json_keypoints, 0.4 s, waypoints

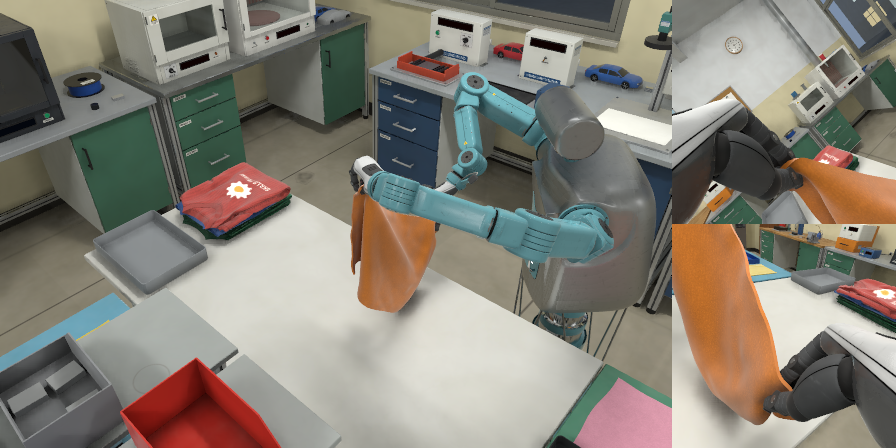R 441 12 188, 0 55 -84, 100 -4 -3, 0, tips 15 36 126, 22 50 125, 4 49 126. L 622 264 484, 28 -49 -82, -51 65 -57, 0, tips 14 -37 125, 21 -48 125, 4 -47 125. Base. Camera 490 1357 1204, 14 -79 -60, -99 -15 -4
{"right": {"points": [441.4, -53.5, 288.0, 431.4, 12.7, 187.9, 451.4, 11.8, 187.4], "thumb": [15.4, 36.5, 125.6], "index": [21.8, 49.7, 125.5], "middle": [3.5, 48.7, 125.8]}, "left": {"points": [588.3, 322.8, 582.5, 617.2, 270.0, 478.2, 627.3, 257.0, 489.5], "thumb": [14.3, -37.0, 124.8], "index": [20.9, -48.4, 125.0], "middle": [3.5, -47.1, 125.1]}, "base": [0.0, 0.0, 0.000]}

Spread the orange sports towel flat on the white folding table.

{"right": {"points": [418.9, -52.1, 339.9, 420.9, -9.0, 227.5, 440.6, -13.1, 228.1], "thumb": [19.1, 72.3, 108.6], "index": [18.5, 27.7, 113.8], "middle": [5.0, 37.6, 119.5]}, "left": {"points": [617.6, 340.3, 539.0, 645.1, 302.9, 427.9, 657.8, 290.5, 437.0], "thumb": [18.8, -69.6, 109.2], "index": [18.2, -27.6, 114.7], "middle": [5.1, -37.3, 119.4]}, "base": [0.0, 0.1, 0.000]}
